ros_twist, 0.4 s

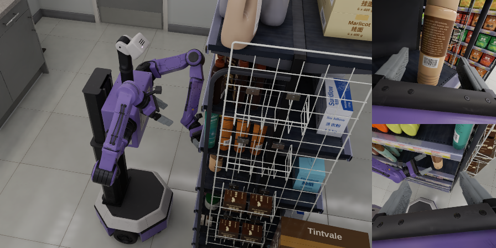R 301 -258 1290, 64 30 -71, 43 -90 0, 94. L 486 -108 973, 64 -77 6, -77 -64 0, 94. Camera 560 -1348 2368, -11 69 -71, 98 18 2

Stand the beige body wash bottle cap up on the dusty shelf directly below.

right_twist: {linear: {x: 0.000, y: 0.000, z: 0.000}, angular: {x: 0.00, y: 0.00, z: 0.00}}
right_gripper: {position: 0.094}
left_twist: {linear: {x: -0.070, y: 0.081, z: 0.006}, angular: {x: 0.00, y: 0.00, z: 0.00}}
left_gripper: {position: 0.094}
